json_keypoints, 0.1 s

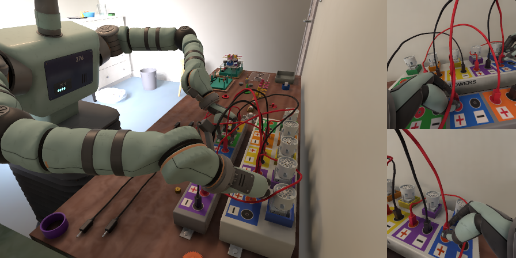R 780 -177 93, 4 59 -81, 100 -7 0, 2, tips 13 28 105, 13 48 105, 6 38 52. L 673 7 71, 16 -56 -81, -96 -27 0, 1, tips 11 -30 104, 14 -50 105, 6 -38 53. Base. Camera 798 -531 437, -33 79 -51, 93 38 -1
{"right": {"points": [775.4, -248.1, 190.4, 768.9, -176.7, 93.5, 791.2, -178.2, 93.5], "thumb": [12.9, 27.6, 104.6], "index": [13.4, 47.6, 105.3], "middle": [5.8, 37.7, 52.2]}, "left": {"points": [654.0, 75.2, 168.3, 662.8, 4.6, 71.1, 683.3, 10.4, 71.1], "thumb": [11.1, -30.0, 104.0], "index": [14.1, -50.0, 104.9], "middle": [5.6, -37.6, 52.6]}, "base": [0.0, 0.0, 0.000]}

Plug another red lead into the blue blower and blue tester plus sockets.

{"right": {"points": [775.6, -249.1, 188.1, 770.3, -177.8, 91.2, 790.2, -179.2, 91.2], "thumb": [13.8, 38.4, 101.4], "index": [15.3, 36.3, 101.4], "middle": [5.7, 37.8, 52.6]}, "left": {"points": [654.3, 75.1, 168.1, 663.7, 4.7, 70.8, 683.0, 10.1, 70.8], "thumb": [11.9, -38.7, 101.1], "index": [14.3, -41.6, 101.8], "middle": [5.5, -37.7, 52.5]}, "base": [0.1, 0.0, 0.000]}
